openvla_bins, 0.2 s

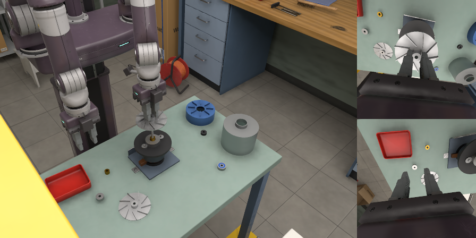R -277 68 940, -2 75 66, 77 -41 49, 36. L -90 -16 1020, -2 75 66, 77 -42 49, 21. Base. Camera 886, 2 -75 -66

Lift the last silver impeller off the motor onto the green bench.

129 128 128 128 128 128 97 129 128 129 128 128 128 0 128 128 128
